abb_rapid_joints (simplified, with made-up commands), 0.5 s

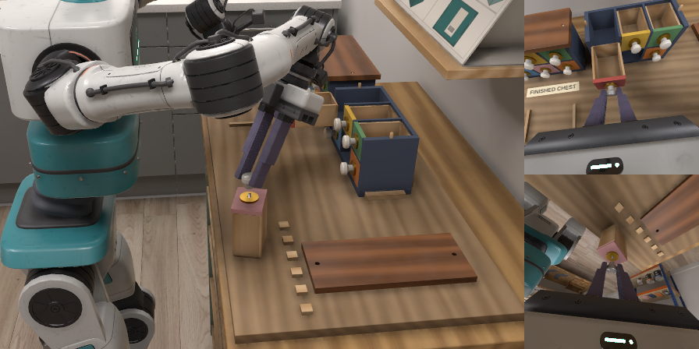R joints 115 40 -108 106 122 -110 -152, 331 -247 162, -41 -29 -87, 58 -82 0, 24. L joints 99 33 -94 135 -118 92 -77, 426 94 121, 57 -1 -82, 0 -100 1, 24. Torso joints 389. Base. Camera 225 -1178 724, 11 85 -51, 99 -12 2
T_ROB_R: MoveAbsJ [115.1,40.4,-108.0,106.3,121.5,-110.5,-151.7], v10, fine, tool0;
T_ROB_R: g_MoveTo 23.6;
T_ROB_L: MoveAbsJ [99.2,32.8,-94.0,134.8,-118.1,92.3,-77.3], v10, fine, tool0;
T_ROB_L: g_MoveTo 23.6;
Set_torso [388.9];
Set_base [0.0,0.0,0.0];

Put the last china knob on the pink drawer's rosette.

T_ROB_R: MoveAbsJ [113.4,40.3,-108.4,106.6,120.4,-109.3,-151.5], v30, fine, tool0;
T_ROB_R: g_MoveTo 0.5;
T_ROB_L: MoveAbsJ [99.3,32.3,-94.3,132.7,-118.6,91.8,-79.0], v30, fine, tool0;
T_ROB_L: g_MoveTo 0.0;
